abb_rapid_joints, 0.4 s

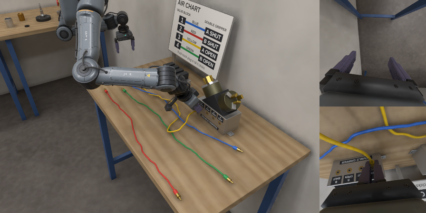R joints -30 44 39 95 -61 -15 45, 371 -581 61, 59 11 -80, -17 99 1, 13. L joints -27 7 -13 133 0 -105 105, 256 190 41, 0 0 -100, -100 -1 0, 94. Torso joints 506. Base. Camera -113 -1340 747, 30 74 -61, 93 -38 -1
T_ROB_R: MoveAbsJ [-30.1,43.9,39.0,95.4,-61.4,-14.7,44.8], vmax, fine, tool0;
T_ROB_R: g_MoveTo 12.6;
T_ROB_L: MoveAbsJ [-27.4,6.6,-12.7,133.4,0.0,-105.2,105.0], vmax, fine, tool0;
T_ROB_L: g_MoveTo 94.0;
Set_torso [506.2];
Set_base [0.0,0.0,0.0];

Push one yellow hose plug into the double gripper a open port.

T_ROB_R: MoveAbsJ [-27.1,44.4,36.6,94.3,-59.9,-14.6,44.7], vmax, fine, tool0;
T_ROB_R: g_MoveTo 0.4;
T_ROB_L: MoveAbsJ [-26.7,6.4,-12.4,133.1,0.1,-105.4,104.6], vmax, fine, tool0;
Set_base [-0.1,0.0,0.0];
